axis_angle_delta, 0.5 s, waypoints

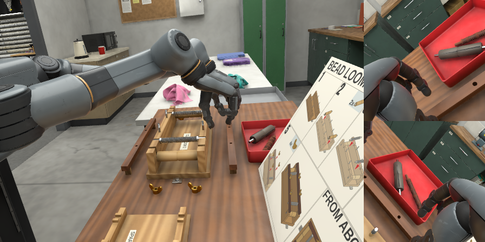R 686 -21 114, 0 0 -100, 97 25 0, 18, tips 17 22 124, 26 70 125, 6 44 75, -13 40 66. L 713 214 72, 0 0 -100, -100 2 0, 18, tips 17 -22 123, 26 -70 125, 6 -43 75, -13 -40 66. Camera 687 -702 370, -14 93 -34, 99 11 -10

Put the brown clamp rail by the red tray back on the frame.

right position: 2.3 -4.7 -4.1; rotation: -0.04 0.01 -1.00 15.2; gripper: 1.8; thumb: 0.0 -0.1 0.0; index: 0.0 0.0 0.0; middle: 0.0 0.0 0.0; ring: 0.0 0.0 0.0
left position: 0.0 0.0 0.0; rotation: -0.84 0.21 -0.50 0.1; gripper: 1.8; thumb: 0.0 0.0 0.0; index: 0.0 0.0 0.0; middle: 0.0 0.0 0.0; ring: 0.0 0.0 0.0
